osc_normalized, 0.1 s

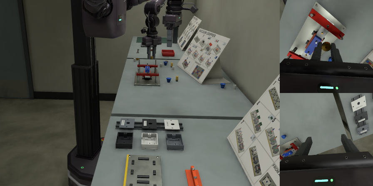R 494 -351 1155, 0 0 -100, -10 -100 0, 79. L 301 71 979, 0 0 -100, 69 73 0, 23. Base. Camera 699 -1585 1390, -25 90 -36, 96 28 2

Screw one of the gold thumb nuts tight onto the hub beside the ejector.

[0.000, 0.000, 0.000, 0.000, 0.000, 0.000, -0.44, -0.024, -0.052, -0.030, 0.012, 0.001, 0.040, 0.98, 0.000, 0.000, 0.000]
